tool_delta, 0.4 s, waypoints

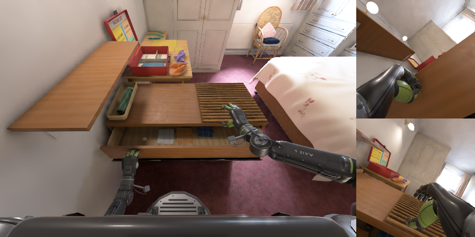R 232 464 406, -27 72 64, 0 -67 75, 60, tips 15 9 125, 21 84 126, 4 85 126, -13 85 121, -28 87 109. L -241 672 299, -1 49 87, 0 87 -49, 0, tips 13 -39 123, 22 -47 123, 4 -48 123, -13 -51 122, -27 -53 109. Base. Head 0 50. Camera 1307, 0 76 64, 100 0 0

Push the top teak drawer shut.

R500500500502500501500t500500500i500501500m500500500r500500500l500500500 L501493515498501500500t500496499i501495502m500497501r500500500l500499500 B500500500 E499500
